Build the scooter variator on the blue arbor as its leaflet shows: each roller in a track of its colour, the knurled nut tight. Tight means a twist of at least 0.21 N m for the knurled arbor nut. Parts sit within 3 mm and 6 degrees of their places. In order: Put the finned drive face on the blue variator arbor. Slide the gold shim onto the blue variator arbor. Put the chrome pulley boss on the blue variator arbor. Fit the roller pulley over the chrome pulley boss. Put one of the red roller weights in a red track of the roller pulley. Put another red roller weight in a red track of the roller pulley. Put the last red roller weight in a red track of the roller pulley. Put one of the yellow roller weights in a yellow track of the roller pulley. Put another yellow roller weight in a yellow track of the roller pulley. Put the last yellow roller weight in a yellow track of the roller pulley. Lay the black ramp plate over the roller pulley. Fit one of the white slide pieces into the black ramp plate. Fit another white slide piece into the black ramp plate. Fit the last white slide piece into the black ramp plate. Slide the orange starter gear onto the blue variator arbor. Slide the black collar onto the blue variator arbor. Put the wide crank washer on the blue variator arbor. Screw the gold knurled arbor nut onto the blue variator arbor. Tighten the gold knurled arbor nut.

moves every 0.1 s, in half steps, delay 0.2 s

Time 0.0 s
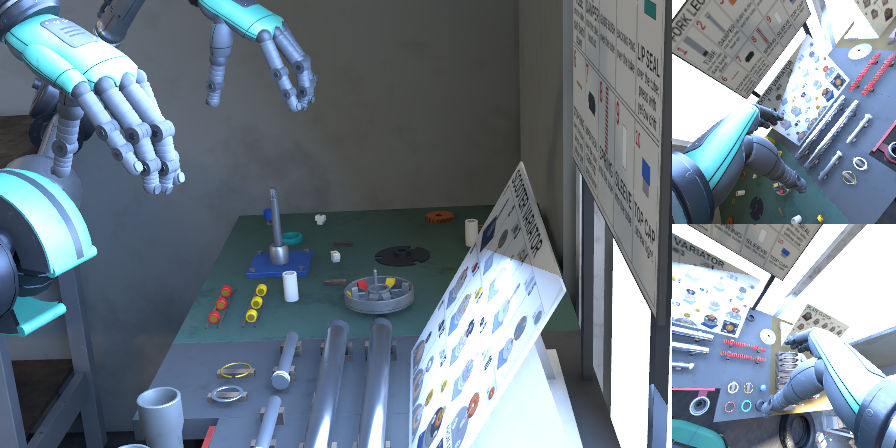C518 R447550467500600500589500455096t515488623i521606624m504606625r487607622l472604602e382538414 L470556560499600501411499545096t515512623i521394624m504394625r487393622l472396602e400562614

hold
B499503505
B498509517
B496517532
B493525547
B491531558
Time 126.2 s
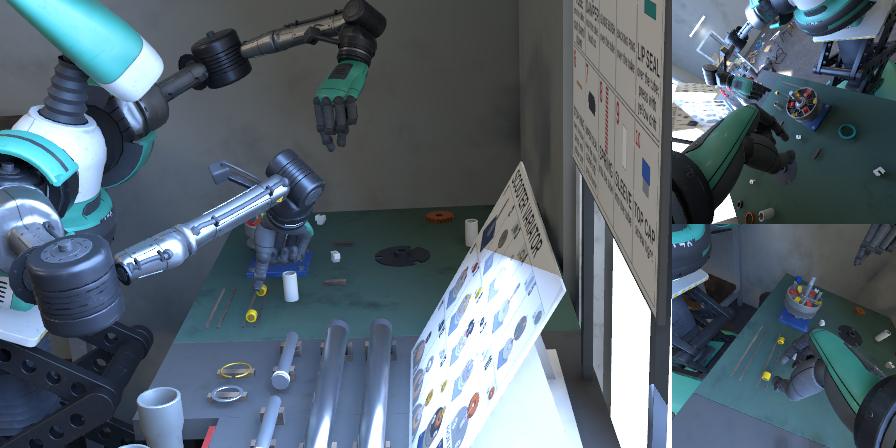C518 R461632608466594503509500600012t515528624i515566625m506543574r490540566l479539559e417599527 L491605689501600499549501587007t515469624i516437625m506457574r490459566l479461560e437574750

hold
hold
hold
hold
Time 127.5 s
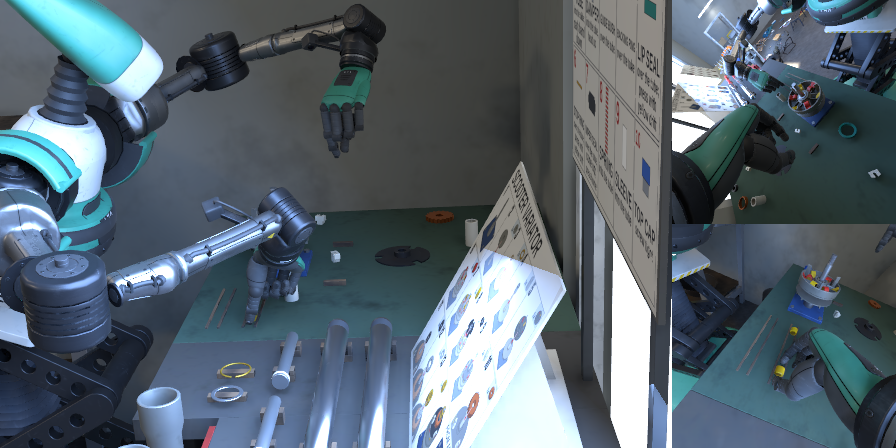C518 R456646609466594503508500600012t515528624i515566625m506543574r490540566l479539559e414603526 L492607690500600500542500591007t515469624i516437625m506457574r490459566l479461560e437575752

hold
Rt501503500i500497500
Rt500505500i500495500
Ri500495500
Rt500504500i500495500
Rt500503500i500495500
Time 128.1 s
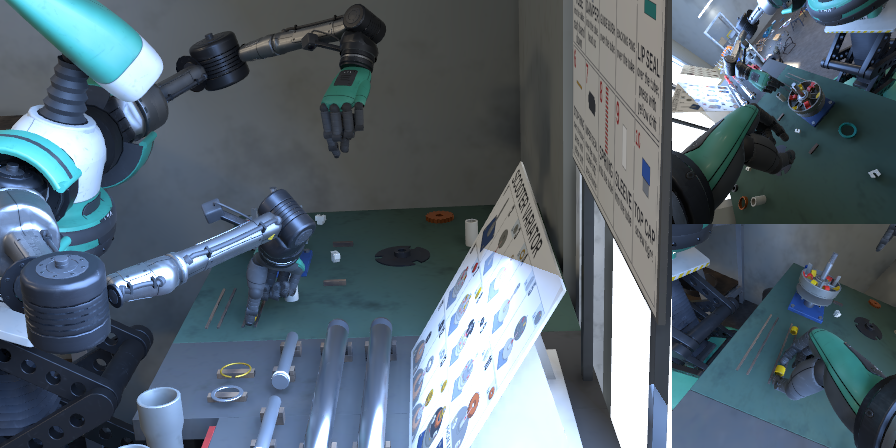C518 R456646609466594503508500600008t515530624i516564626m506543574r490540566l479539559e414603526 L492607690500600500542500591007t515469624i516437625m506457574r490459566l479461560e437575752

Rt500503500i501494500
Rt500499500i500498499
Rt501504499i501495498m500500499r500500499
Rt501509497i501491497m500500497r500500497l501501498
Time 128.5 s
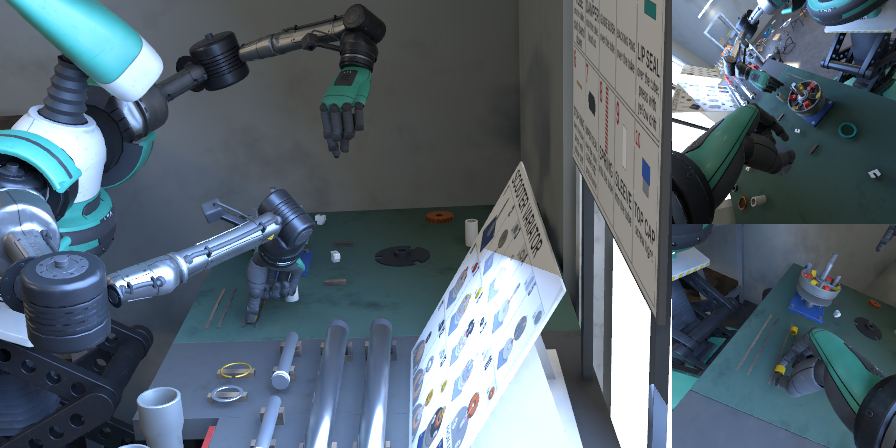C518 R456646609466594503508500600003t515533624i516559626m506543574r490540566l479539559e414603526 L492607690500600500542500591007t515469624i516437625m506457574r490459566l479461560e437575752

Rt501513496i502490496
Rm500500497r500500497l501500497
Ri502490497m500500497r500500497l500500498
Rm500500497r500500497l500500498
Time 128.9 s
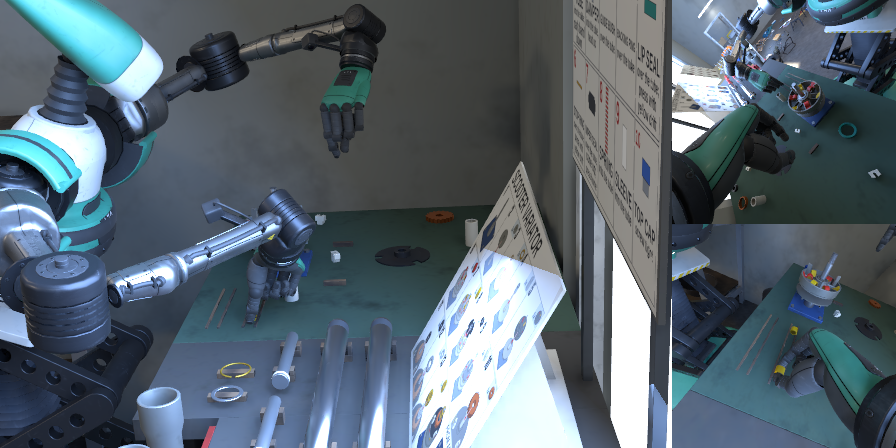C518 R456646609466594503508500600002t515534624i516557625m506544572r490540564l479540558e414603526 L492607690500600500542500591007t515469624i516437625m506457574r490459566l479461560e437575752

Rm500500497r500500497l500500498
hold
R500494500i501489496m500500497r500501497l500501498
R500476503500500497500
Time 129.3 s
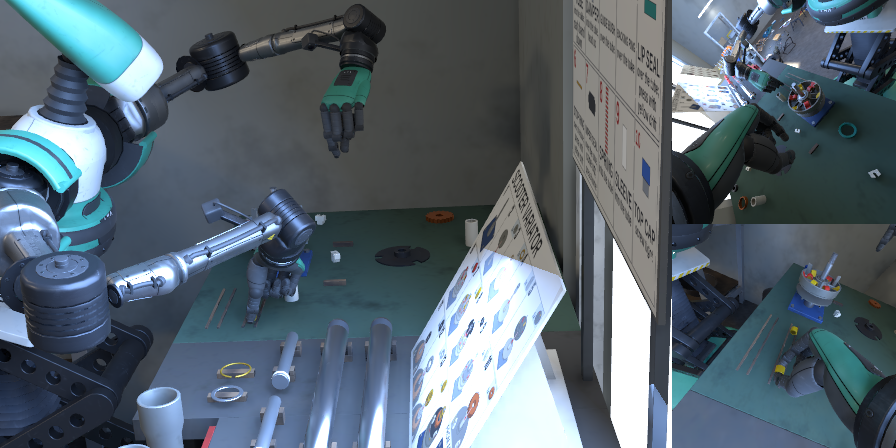C518 R456646609466594503508500600001t515534624i517558626m506544568r490540560l479540555e414603526 L492607690500600500542500591007t515469624i516437625m506457574r490459566l479461560e437575752

R501454508499500494500t502511497m500500497l500501498e506482502
R503430524499500487500e514472505
R506412543498500479500m500501498r500501499l500501498e525468510
R510402559498500472500e536464518
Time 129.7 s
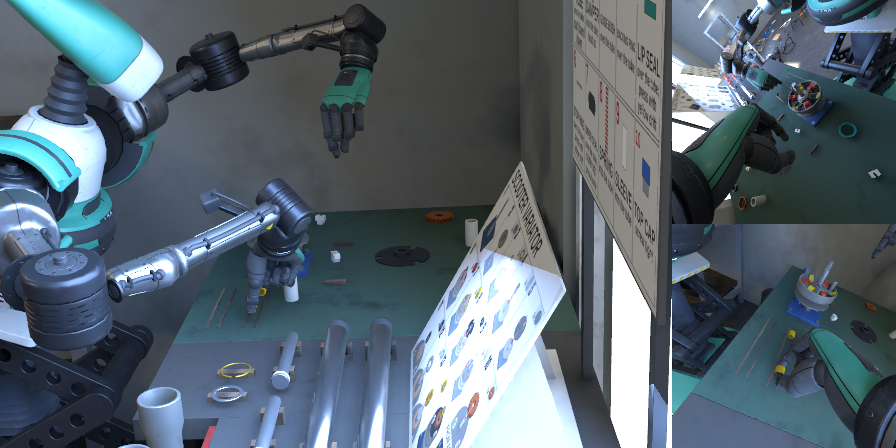C518 R457641610468595502508500600001t515534624i516557626m506544565r490541558l478541553e415601526 L492607690500600500542500591007t515469624i516437625m506457574r490459566l479461560e437575752

R511400570498498469500
R515412585497498466500m500500499r499501499
R519434600497500463500
R523460612498500464500e567460568
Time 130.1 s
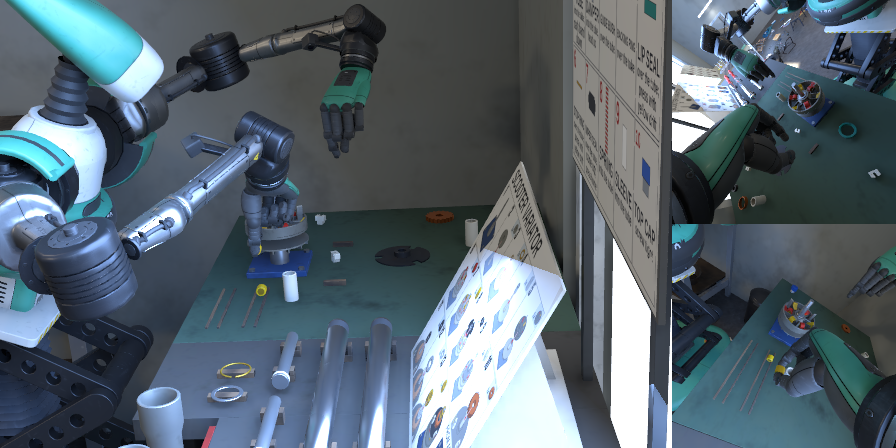C518 R460621622487599501507500600002t515534624i516557626m506545564r490542557l478542551e422594530 L492607690500600500542500591007t515469624i516437625m506457574r490459566l479461560e437575751

R525482619499500467500e564462575
R527496620499500467500e561470586
R526508612499500470500e551476583
R517532579501500478500
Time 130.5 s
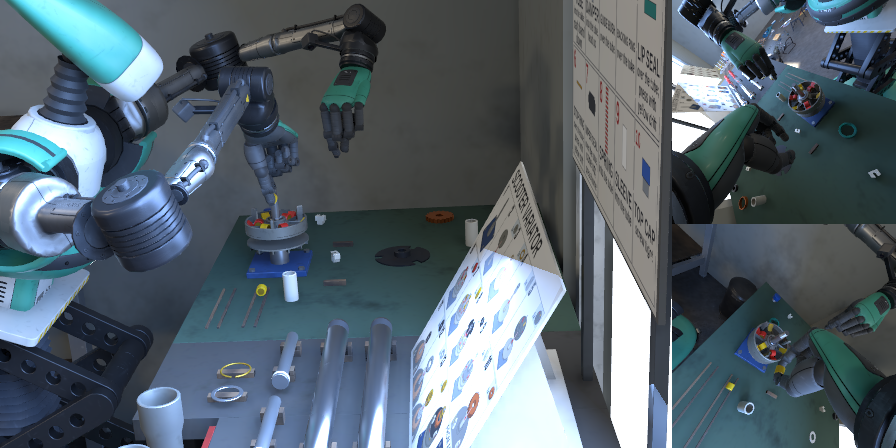C518 R465611645513599498507501600002t515534624i516557626m506545563r490542556l478542551e437585545 L492607690500600500542500591007t515469624i516437625m506457574r490459566l479461560e437575751

R510554541500500486500
R503552512
R502536501
R500516500
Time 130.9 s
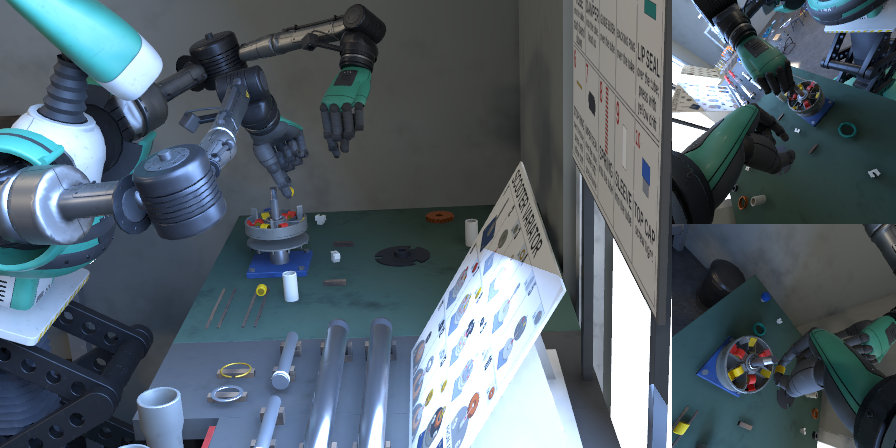C518 R470617663529596497507501600002t515534624i516557626m506545563r490542556l478542551e445583558 L492607690500600500542500591007t515469624i516437625m506457574r490459566l479461560e437575751

R498506499
hold
hold
R500500500
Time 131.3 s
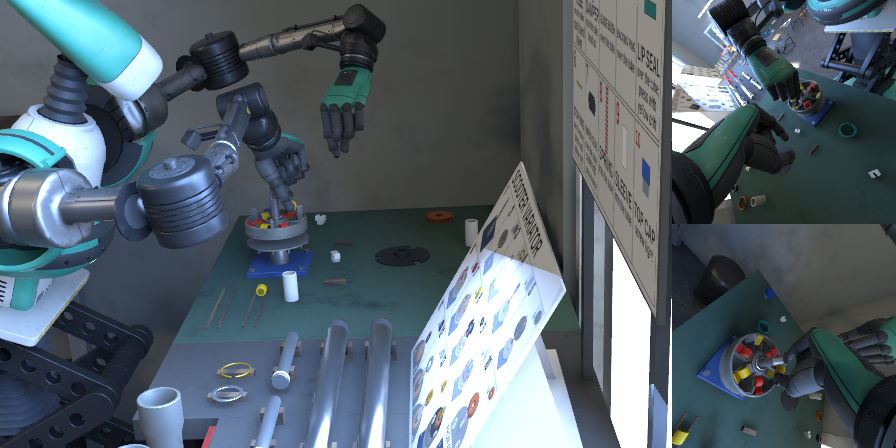C518 R470621663530596498507500600002t515534624i516557626m506545563r490542556l478542551e445585558 L492607690500600500542500591007t515469624i516437625m506457574r490459566l479461560e437575751

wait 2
R500508500500502500500
R502518501
R502522501500502500500
R500520500
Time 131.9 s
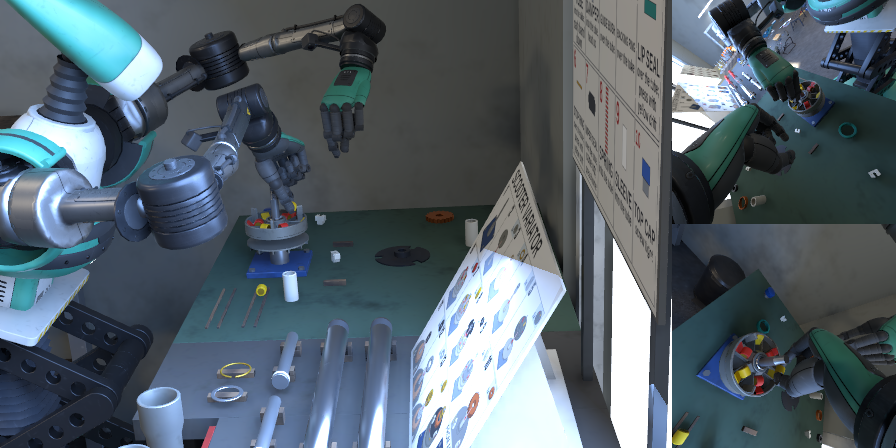C518 R470622663529596498507500600002t515534624i516557626m506545563r490542556l478542551e445586557 L492607690500600500542500591007t515469624i516437625m506457574r490459566l479461560e437575751

R498516499
R500512500
R500506500
hold
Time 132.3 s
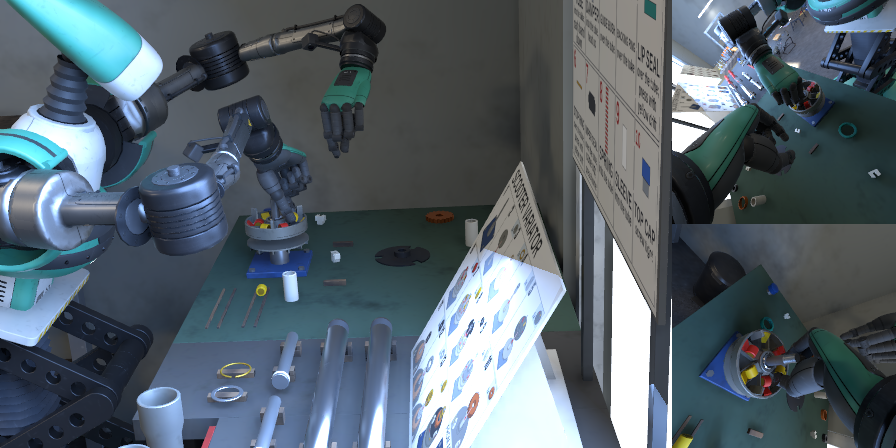C518 R470627663529596498508500600002t515534624i516557626m506545563r490542556l478542551e445588557 L492607690500600500542500591007t515469624i516437625m506457574r490459566l479461560e437575751

hold
Rt501506498i501495498
Rt500501500i500499500
Rt500499500i500501500
Rt500498500i500501500
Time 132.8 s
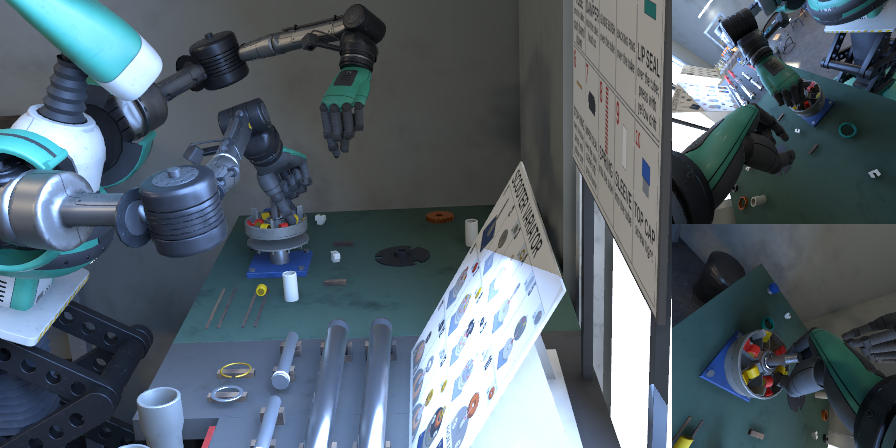C518 R470627663529596498508500600002t515534624i516558625m506545563r490542556l478542551e445588557 L492607690500600500542500591007t515469624i516437625m506457574r490459566l479461560e437575751

Rt500498500i500502500
Rt500498500i499503500
Rt500498500i499504500
Rt500499500i499504500
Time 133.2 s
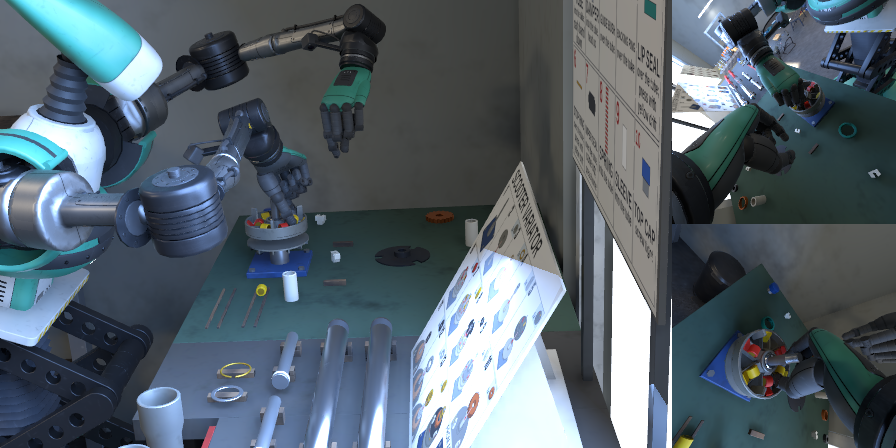C518 R470627663529596498508500600006t515531624i516559625m506545563r490542556l478542551e445588557 L492607690500600500542500591007t515469624i516437625m506457574r490459566l479461560e437575751

Rt500501500i499504500
Ri499504501
R500490500i499504501
R500470500
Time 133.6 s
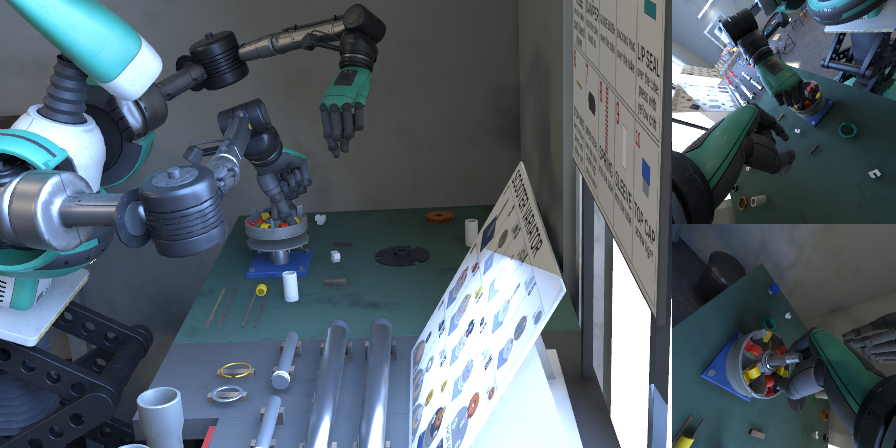C518 R470627663529596498508500600007t515531624i516561625m506545563r490542556l478542551e445588557 L492607690500600500542500591007t515469624i516437625m506457574r490459566l479461560e437575751

R508448496500506500500t500497500i499508500m500500502r500498502l500499501e499470502
R519432491500514500500t500496500i499508500m500499507r500498506l501498505e498462503
R525442479500530500500i500504500m500500505l500499504e492460497
R524470463501552498500i500499500m500500503l501499506
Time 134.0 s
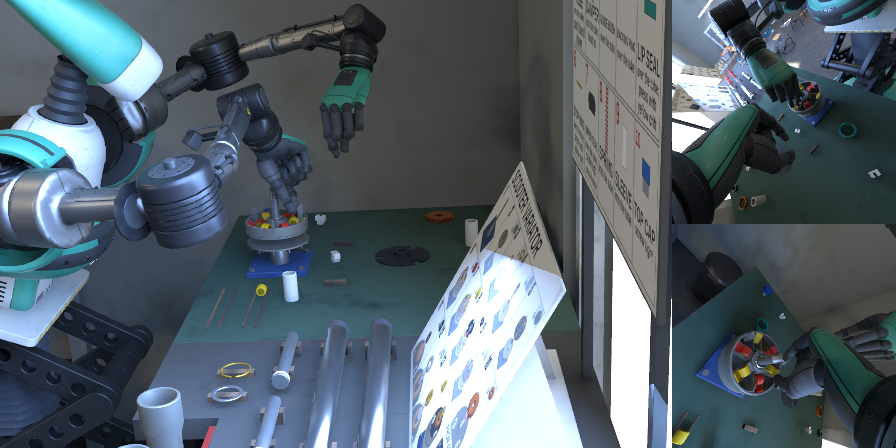C518 R472620662529596497511500599011t515530624i515567625m506545564r490541557l478541551e445585557 L492607690500600500542500591007t515469624i516437625m506457574r490459566l479461560e437575751

R519490452500568497500i500497500m500498504r500500502
R519498450498574499500i500497500m500498504r500500502l501499504 L500500500
R509498457498574499500r500500502l500500502
R489500467498574499500m500501502r500500502
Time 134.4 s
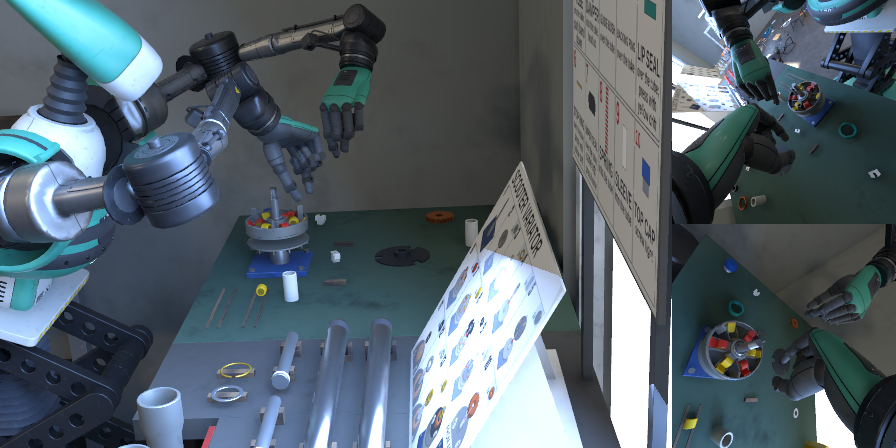C518 R477614653526595485550500587013t514527624i515568626m507542570r490540563l479539558e443578556 L492607690500600500542500591007t515469624i516437625m506457574r490459566l479461560e437575752

R469500478498574499500r500500502e508462540
R456500486497574498500e510456554
R448500490496574499500m500501502e512458565
R444498492497574500500e499440570
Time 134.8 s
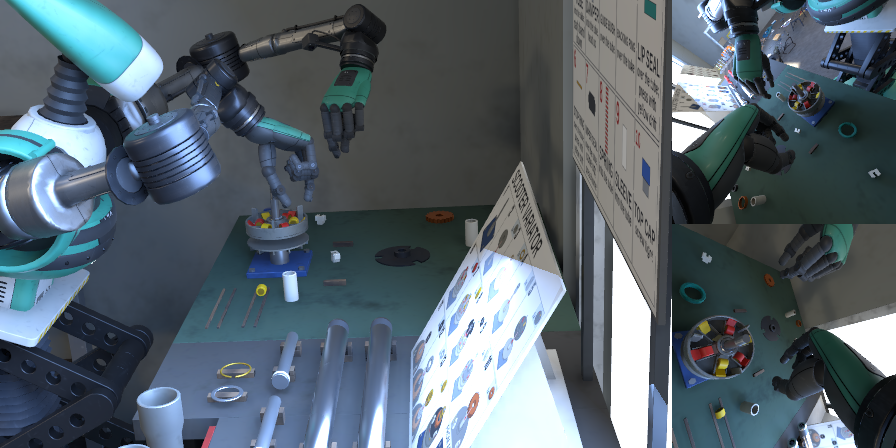C518 R473614646514595474588500547012t514527624i515567626m507543573r490540565l478539560e443571560 L492607690500600500542500591007t515469624i516437625m506457574r490459566l479461560e437575751

R444500492497574500500e483422572
R445502490496574502500e473420569
R447498489497574500500e462420566
R445498488497574500500e458430561
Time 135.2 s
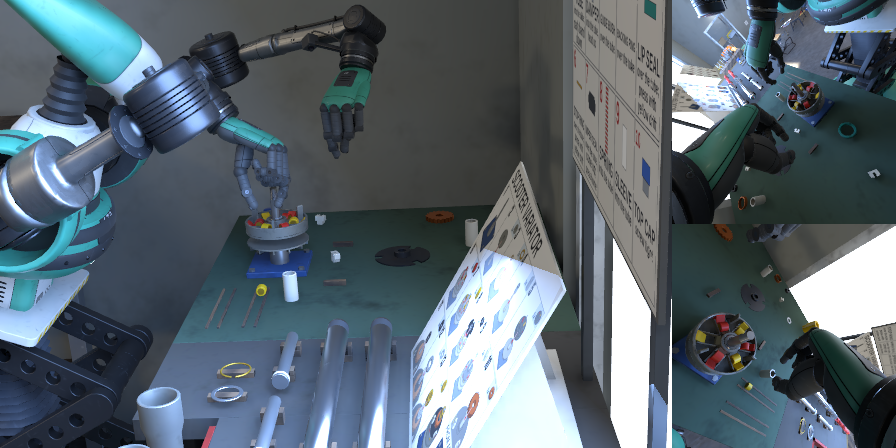C518 R461614644498595469600500494013t514527624i515566626m507544574r490540566l478539560e443559574 L492607690499600500542500591007t515469624i516437625m506457574r490459566l479461560e437575751

R448502487498574503500e473460552
R452510488498574503500e492486539
R463524486499574502500e505504528
R473538483499574502500e513514517
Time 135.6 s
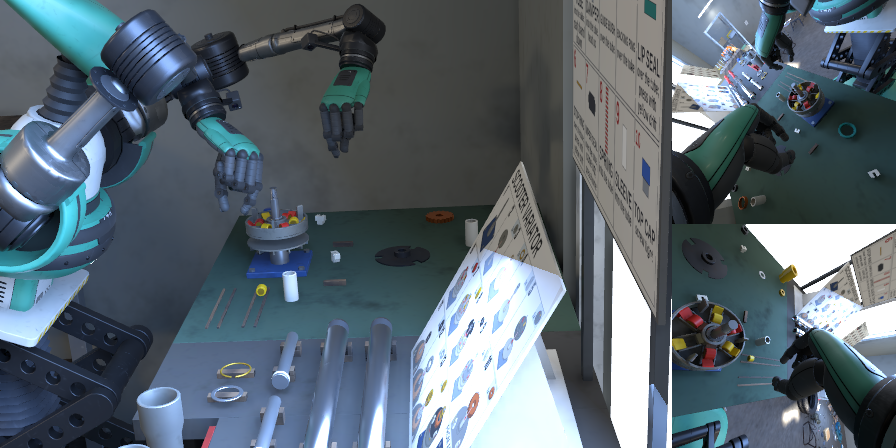C518 R449614641482595474581500442013t514527624i515566626m507544575r490540566l478539560e435545586 L492607690500600500542500591007t515469624i516437625m506457574r490459566l479461560e437575751

R478548482499574504500e517522507
R481550482499574504500e517522497
R484548481500568503500e516522492
R486540485500558500500
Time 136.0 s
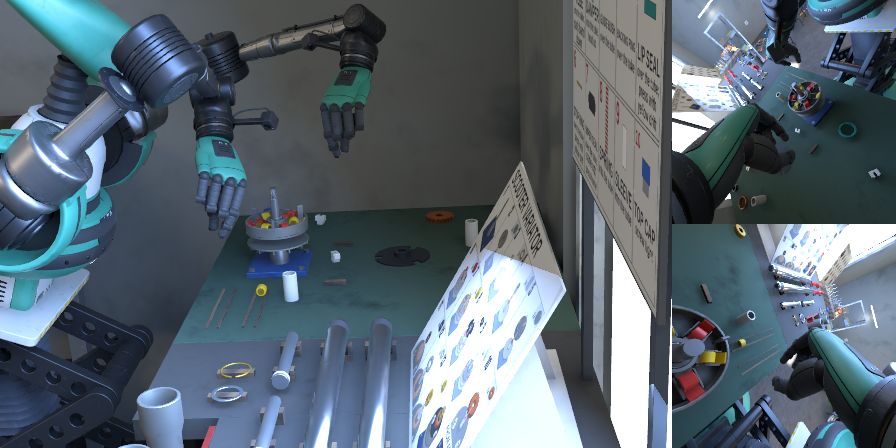C518 R443623638470594487538500408013t514527624i515566626m507544575r490540566l478539560e437547590 L492607690500600500542500591007t515469624i516437625m506457574r490459566l479461560e437575751

R488530489500544500500
R491520491500530503500
R496510495500516503500
hold
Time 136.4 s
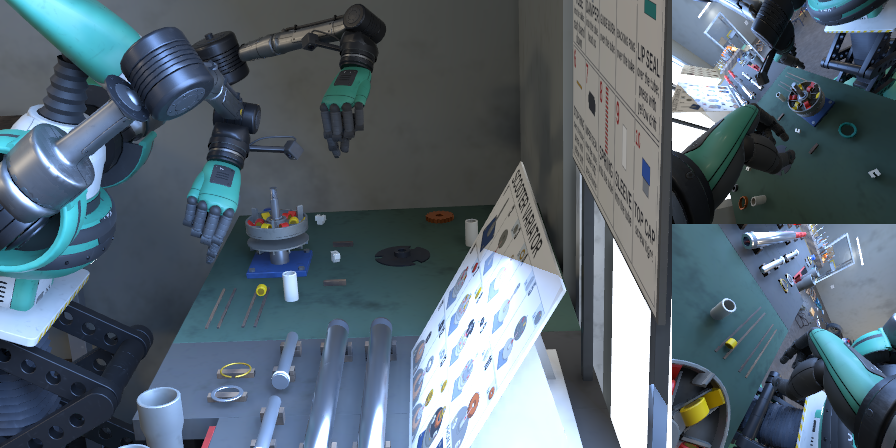C518 R440631636467594500499500400013t514527624i515566626m507544575r490540566l478539560e440551587 L492607690500600500542500591007t515469624i516437625m506457574r490459566l479461560e437575751

hold
hold
B502500500
B509500500
B517499500
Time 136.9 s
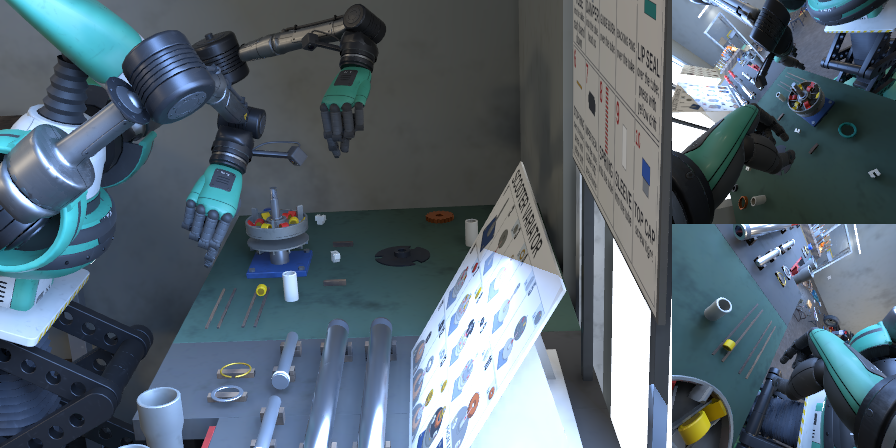C518 R440632635466594502495500400013t514527624i515566626m507544575r490540566l478539560e440552586 L492607690500600500542500591007t515469624i516437625m506457574r490459566l479461560e437575751

R506502499500500500500 B523498500
B526498501
B526499501
B521499500
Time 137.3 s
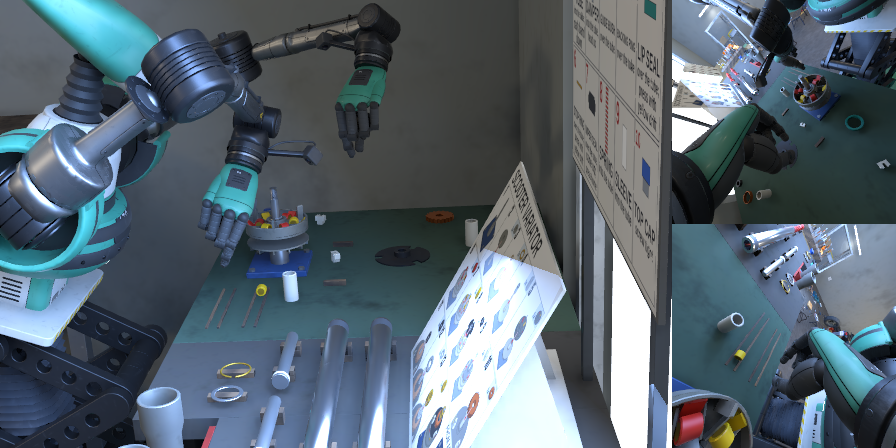C518 R448632634466594502495500400013t514527624i515566626m507544575r490540566l478539560e447552586 L500607689500600500542500591007t515469624i516437625m506457574r490459566l479461560e443575751

R496498502 B513499500
hold
hold
hold
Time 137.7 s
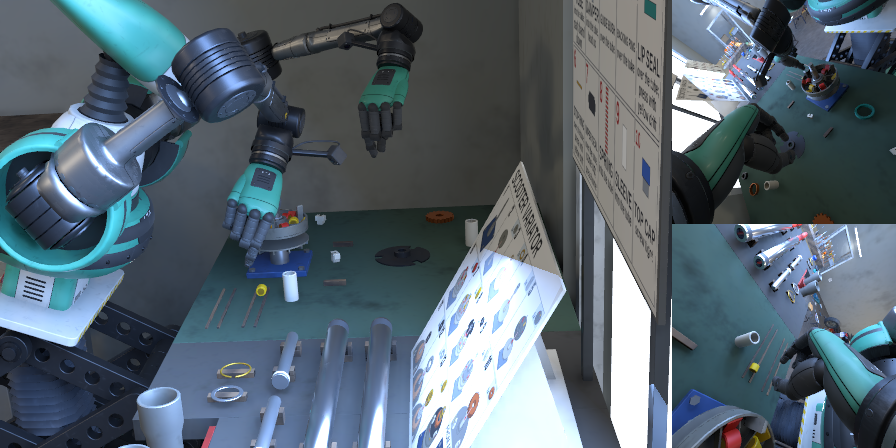C518 R456632633466594502495500400013t514527624i515566626m507544575r490540566l478539560e456552584 L509607688499600500542500591007t515469624i516437625m506457574r490459566l479461560e452575750

hold
hold
hold
hold
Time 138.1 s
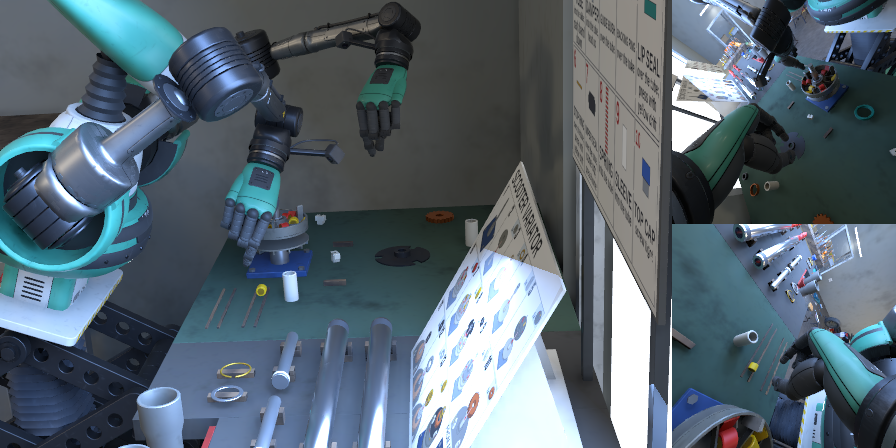C518 R455632633466594502495500400013t514527624i515566626m507544575r490540566l478539560e456552585 L508607688500600500542500591007t515469624i516437625m506457574r490459566l479461560e452575749

hold
R501498498
hold
hold
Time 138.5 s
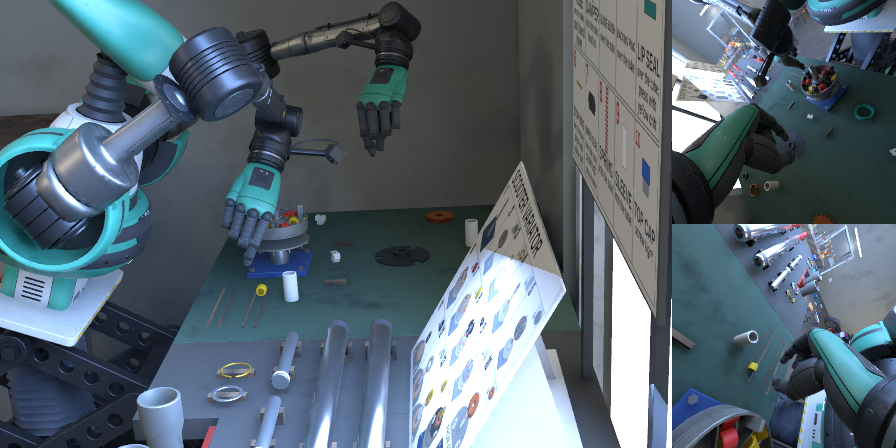C518 R455632633466594502495500400013t514527624i515566626m507544575r490540566l478539560e456552585 L508607688500600500542500591007t515469624i516437625m506457574r490459566l479461560e452575749

hold
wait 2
R506520499500502500500
R513540499500504500500
R517552500500506500500
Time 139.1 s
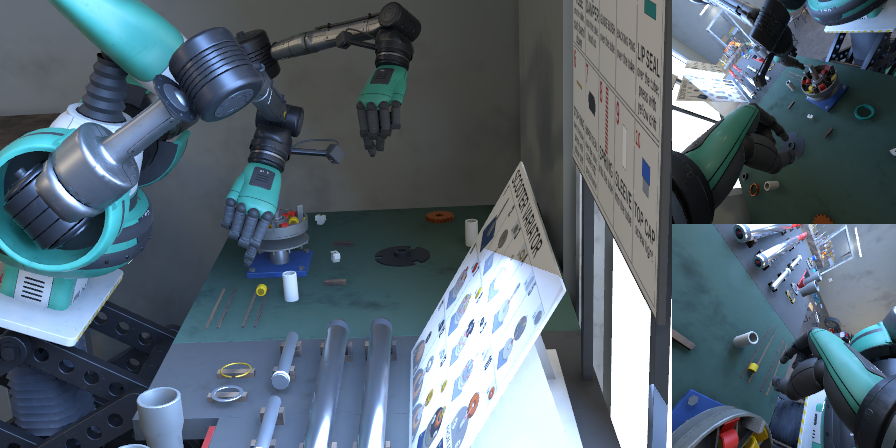C518 R455632633466594502495500400013t514527624i515566626m507544575r490540566l478539560e456552584 L508607688500600500542500591007t515469624i516437625m506457574r490459566l479461560e452575750

R516554499 L500500500
R511542498500502500500
R503524500
R498510499
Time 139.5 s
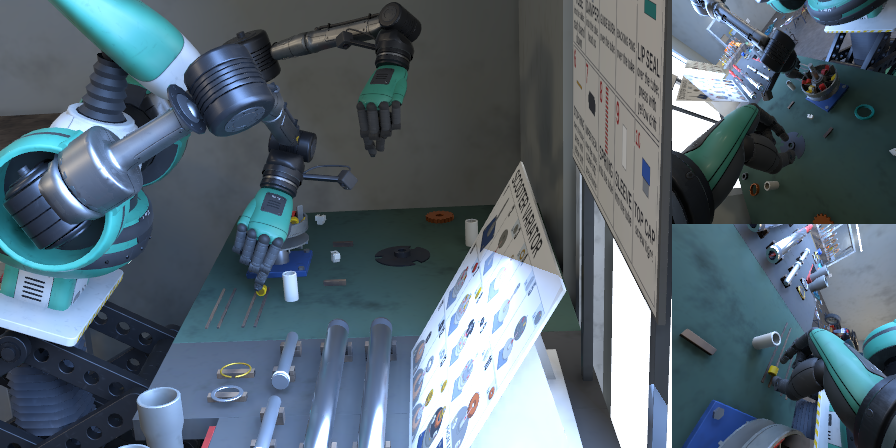C518 R459643633466594503492500400013t514527624i515566626m507544575r490540566l478539560e459558586 L508607688500600500542500591007t515469624i516437625m506457574r490459566l479461560e452575750

R498502499
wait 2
Rt501505500i501494500
hold
Ri500494500
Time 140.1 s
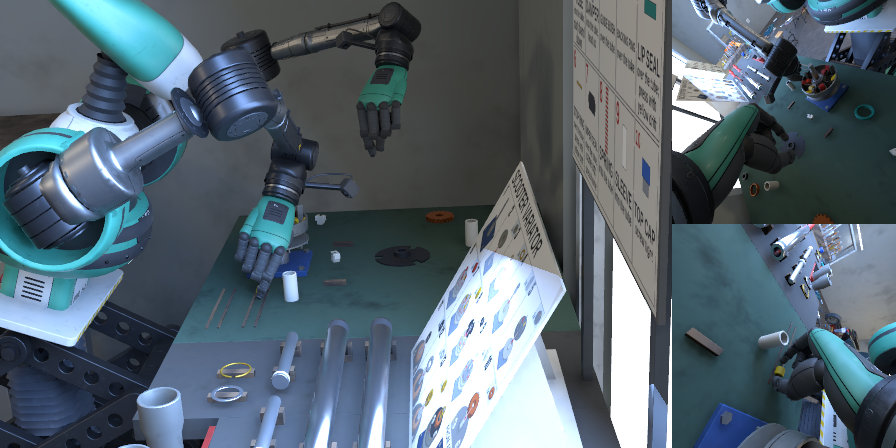C518 R459646633466594503491500400013t514527624i515566626m507544575r490540566l478539560e460559587 L508607688500600500542500591007t515469624i516437625m506457574r490459566l479461560e452575750

Rt500504500i500494500
Rt500504500i501494500
Rt500504500
Rt500503499i501495498m500500499
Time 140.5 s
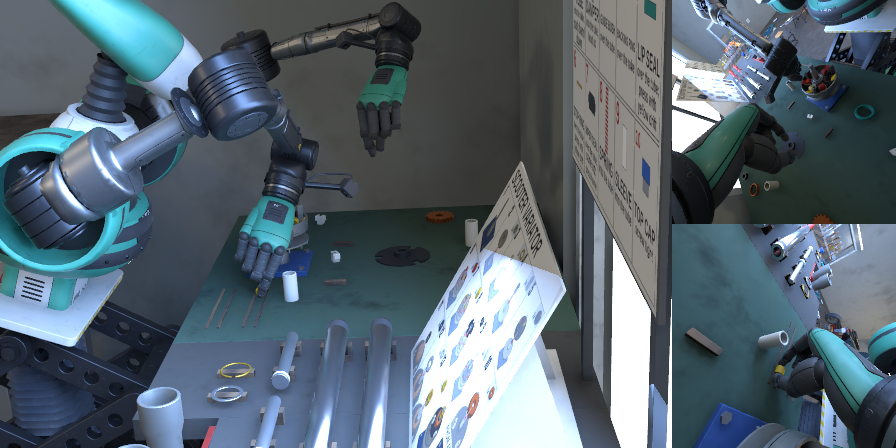C518 R459646633466594503491500400004t515532624i516559626m507544575r490540566l478539560e460559587 L508607688500600500542500591007t515469624i516437625m506457574r490459566l479461560e452575750

Rt500507497i501491496m500500497r500500498l501500498
Rt501512496i502488495r500500497
Rm500500497l501500497
Ri502490497m500500497r500500497
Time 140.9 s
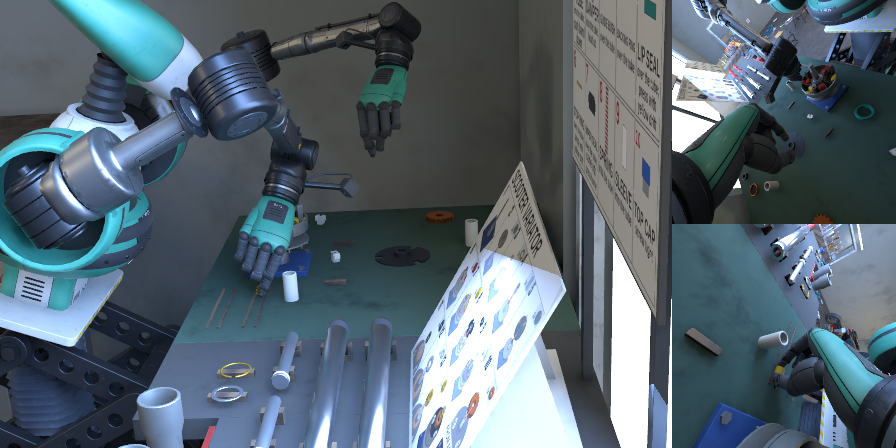C518 R459646633466594503491500400003t515533624i516557625m507544573r490540565l479539559e460559587 L508607688500600500542500591007t515469624i516437625m506457574r490459566l479461560e452575750

Rm500500497r500500497l501500497
Rm500500497
Rt502511497i501489496m500500497r500501497l500500498
Rm500500497l500500498
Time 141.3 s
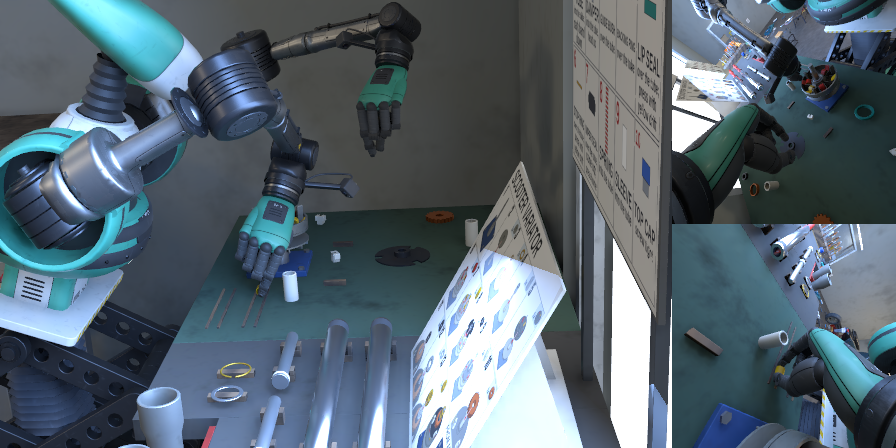C518 R459646633466594503491500400002t515534624i517557626m507544569r490540561l479539556e460559587 L508607688500600500542500591007t515469624i516437625m506457574r490459566l479461560e452575750

R500488503 L494500508
R502466504m500500497r500501498l500501498 L481500523
R511438513500494500500 L469498539
R519414526500484500500e481466513 L464498550
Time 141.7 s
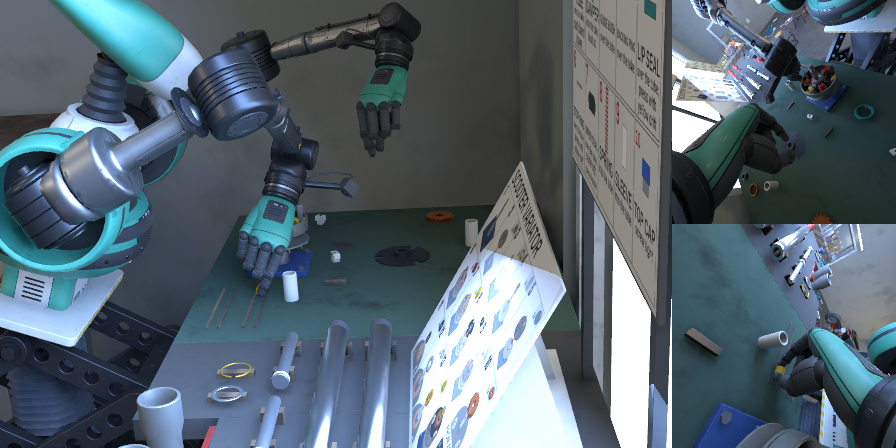C518 R459645633466594503491500400002t515534624i516557626m507544566r490541559l479539553e460559587 L508607689500600500542500591007t515469624i516437625m506457574r490459566l479461560e451575750

R519398531500468500500m500501498r500501499l500501499e475460521 L466498547
R510390527500448500500e470456518 L474500533500500500500
R504400525500436500500 L486500517
R503420530501430498500
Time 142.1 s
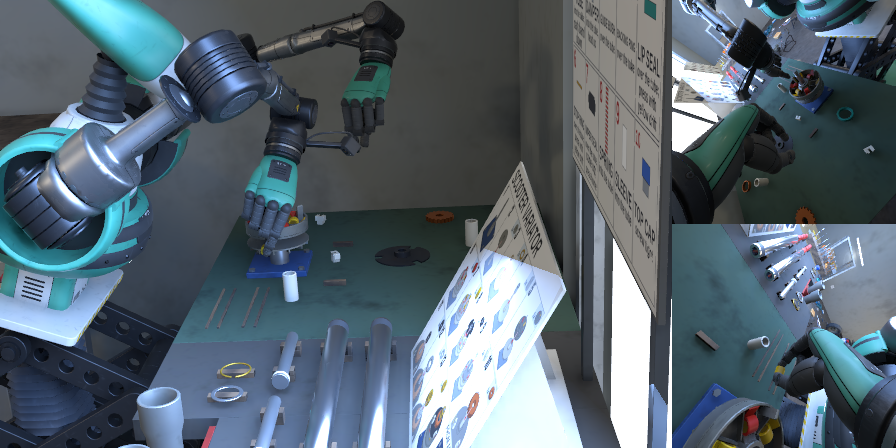C518 R463627637466594499504500400002t515534624i516557626m507544563r490542557l478541552e456552589 L501607698500600500541500591007t515469624i516437625m506457574r490459566l479461560e444578757

R507438535500428497500e477474518
R514448535498428499500e478476516 L500500500
R518460540500430500500e486486512
R518476550501430498500e493494513
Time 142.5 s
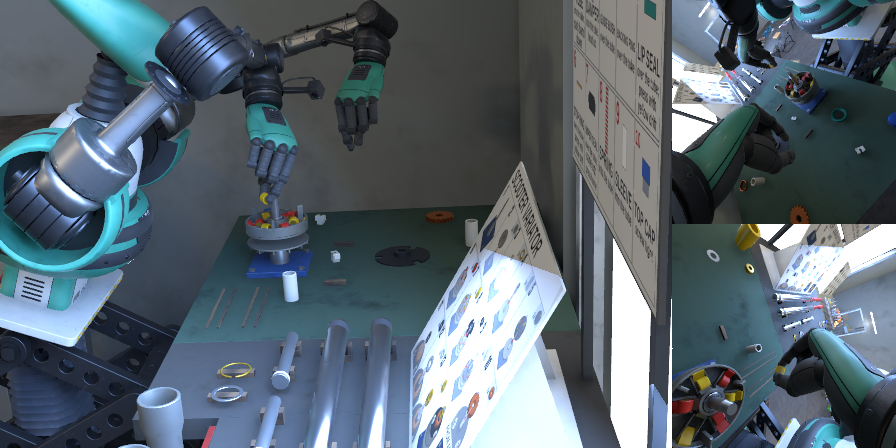C518 R464609643471594483552500415002t515534624i516557626m507545562r490542556l478541551e451545592 L499607700500600500541500591007t515469624i516437625m506457574r490459566l479461560e442578758

R515488558501428498500
R512494565501428498500
R510500569503430500500
R511502564503430500500e503504502
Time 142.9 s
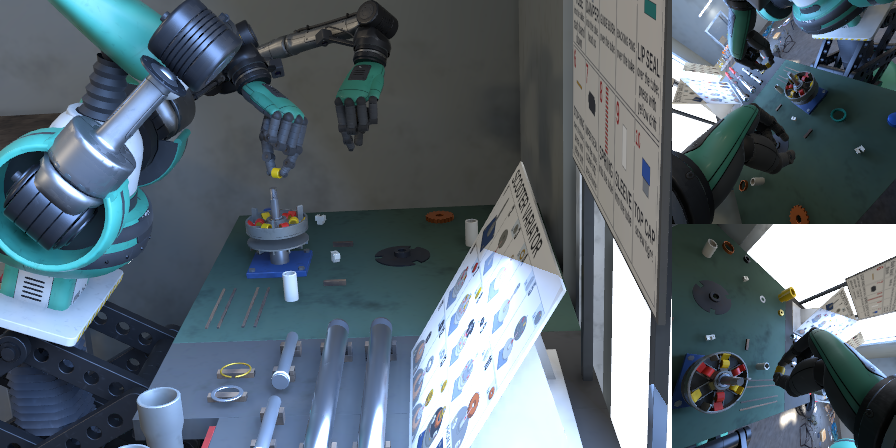C518 R469603653484594470588500453002t515534624i516557626m507545562r490542556l478541551e449543595 L499607700500600500541500591007t515469624i516437625m506457574r490459566l479461560e442578758

R509502553503428500500
R506500543503428500500
R505500531503430500500
R505500521503430500500e516516450
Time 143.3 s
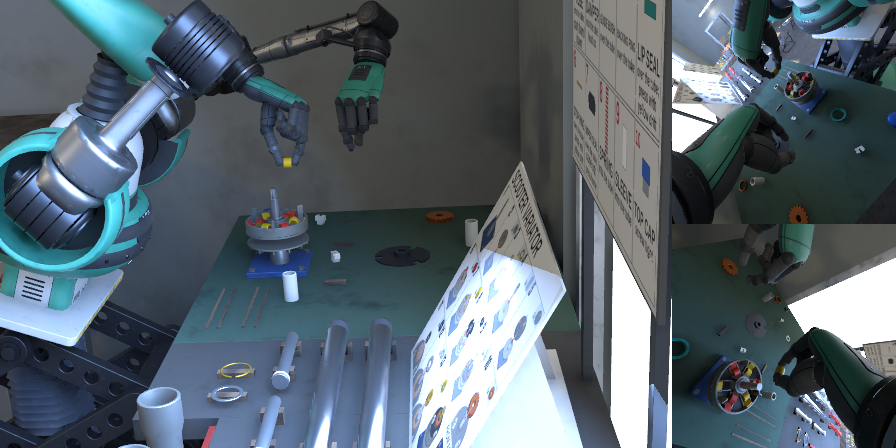C518 R472603667501594467600501505002t515534624i516557626m507545562r490542556l478541551e450545597 L499607700500600500541500591007t515469624i516437625m506457574r490459566l479461560e442578758

R505502511502428501500e517520438
R503502502502428501500e519528430
R501500496503428502500
R501502491503430502500
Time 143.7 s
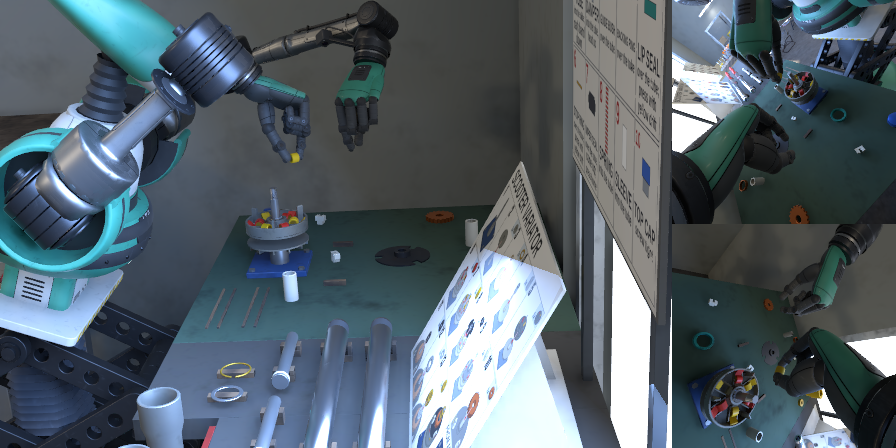C518 R473603672518594472583501555002t515534624i516557626m507545562r490542556l478541551e453548587 L499607700500600500541500591007t515469624i516437625m506457574r490459566l479461560e442578758

R503502490502430501500
R501502488500430503500e512552435
R501500488500428503500
R504500488502428501500
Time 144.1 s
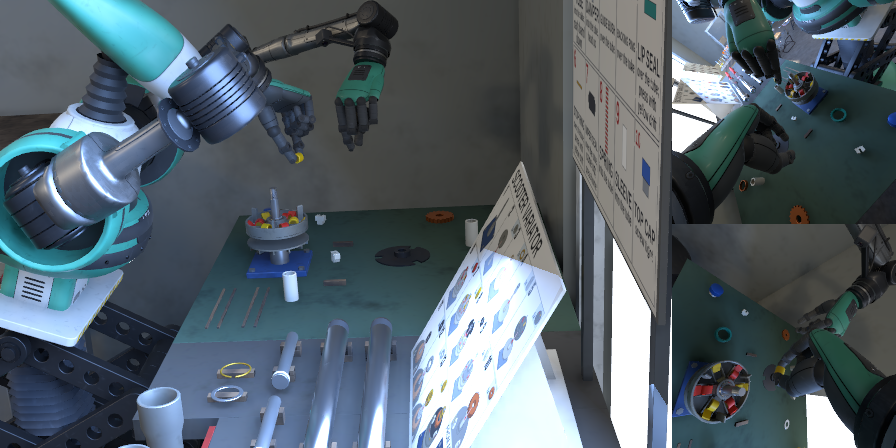C518 R474603671529595485543501590002t515534624i516557626m507545562r490542556l478541551e458558572 L499607700500600500541500591007t515469624i516437625m506457574r490459566l479461560e442578758

R504502488502430501500
R503502490500430503500
R500502493500428503500
R496504492500428503500e517550514
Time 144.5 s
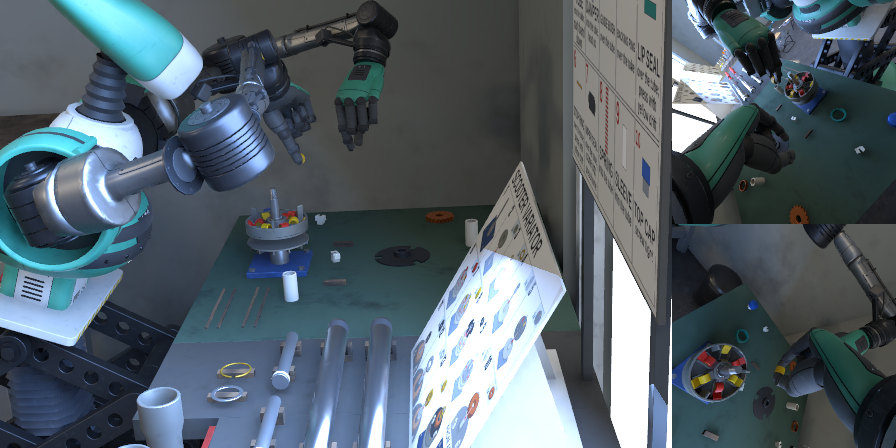C518 R475603670532595502491501600002t515534624i516557626m507545562r490542556l478541551e460571562 L499607700500600500541500591007t515469624i516437625m506457574r490459566l479461560e442578758

R492506494499430502500e515540523
R491506496499430502500e517536534
R488508496499428502500e516530543
R485510497498428499500e515524548
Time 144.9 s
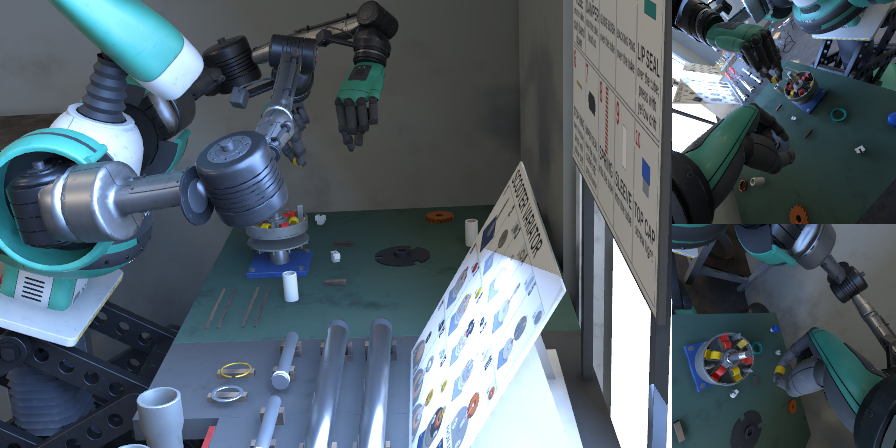C518 R474604668525595518442500581002t515534624i516557626m507545562r490542556l478541551e464582564 L499607700500600500541500591007t515469624i516437625m506457574r490459566l479461560e442578758

R481510499498428499500e513516554
R480512500497430500500e511512560
R477512501497430500500e509508563
R474514501497430500500e505492558
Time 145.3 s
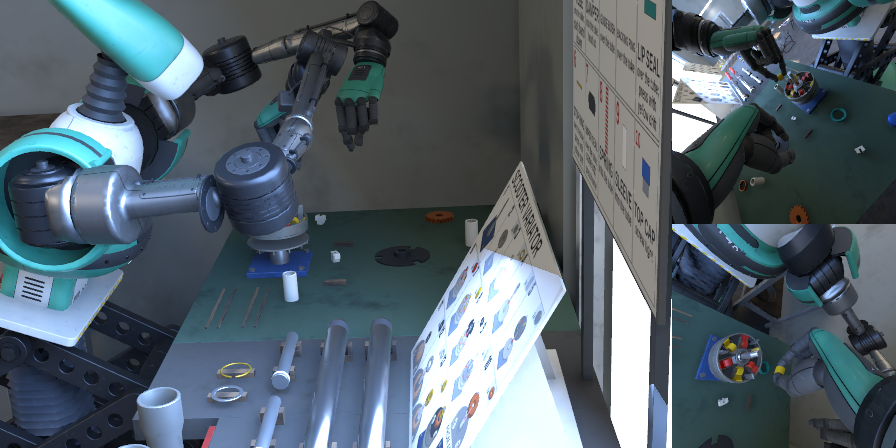C518 R470606668512595528408500540002t515534624i516557626m507545562r490542556l478541551e467588574 L499607700500600500541500591007t515469624i516437625m506457574r490459566l479461560e442579758

R473516503498430499500e502476556
R475514504498430499500e497462552
R480528503498440499500e494458540
R486548502498460499500e495472524
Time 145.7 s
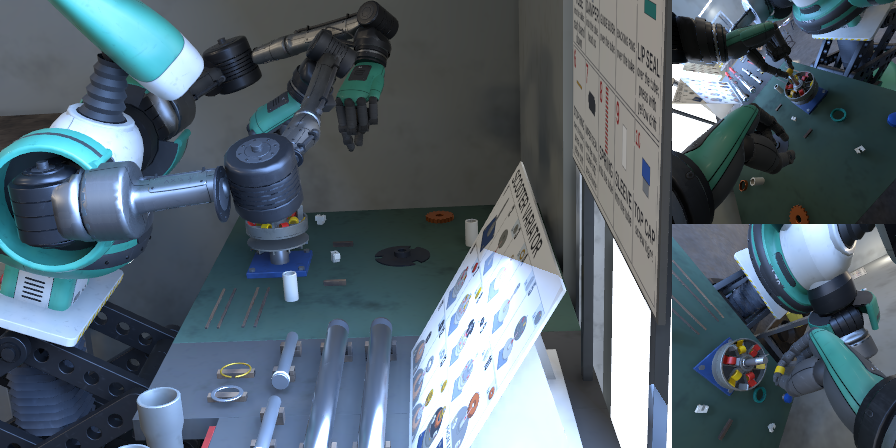C518 R465609668496595530401500488002t515534624i516557626m507545562r490542556l478541551e468587586 L499607700500600500541500591007t515469624i516437625m506457574r490459566l479461560e442578758

R492552501498478499500e496482509
R497544500e498486503
R500524500e498488499
R498510499e500494497
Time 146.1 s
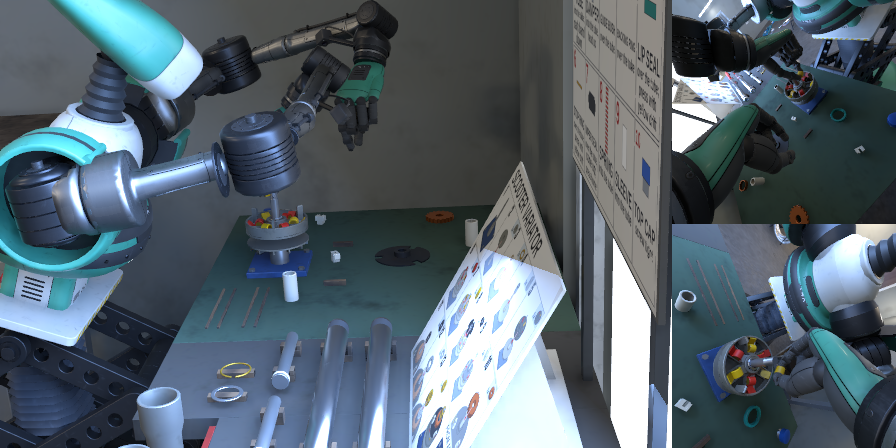C518 R461618669487596526410500456002t515534624i516557626m507545562r490542556l478541551e467581592 L499607700500600500541500591007t515469624i516437625m506457574r490459566l479461560e442578758

hold
R500498500t503512496i502490496r499501499l500501500
hold
hold
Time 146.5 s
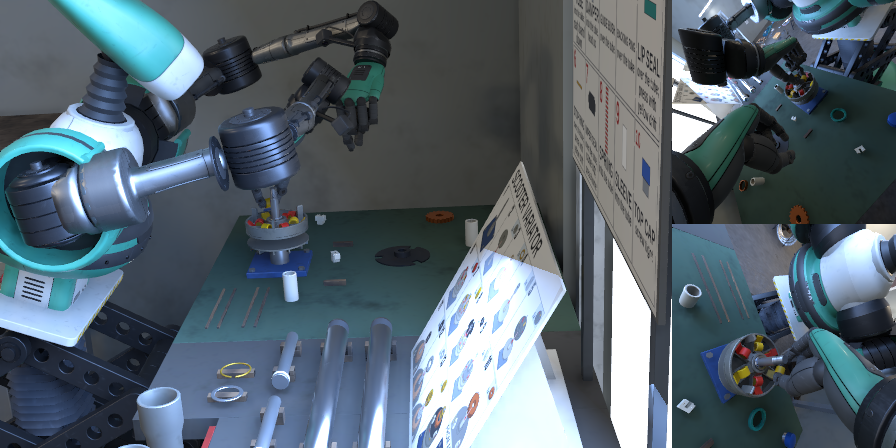C518 R461621669487596526410500455002t515534624i516557626m507545562r490542556l478541551e467579592 L499607700500600500541500591007t515469624i516437625m506457574r490459566l479461560e442578758

hold
R498510499500498500500t500510497
R498520496500496500500
R500522497
